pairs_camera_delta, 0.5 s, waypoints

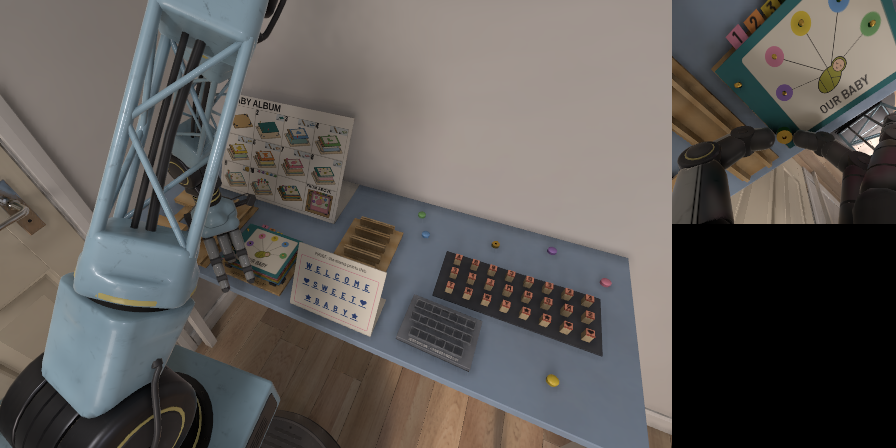R -279 69 908, 6 71 70, 39 63 -67, 21, tips 0 -23 157, 30 125 157, 0 21 160, -30 125 157. Base. Camera 1540, -4 -68 -73

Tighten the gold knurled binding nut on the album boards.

position x=+1 y=+1 z=+0 rotation rx=-0.3 ry=+1.5 rz=+1.5 grip=-6 thumb thumb_x=+0 thumb_y=+4 thumb_z=+1 index index_x=+0 index_y=-1 index_z=+0 middle middle_x=+0 middle_y=-1 middle_z=+1 ring ring_x=+0 ring_y=+0 ring_z=+0 | base forward=+0 left=+0 turn_left=+0.0
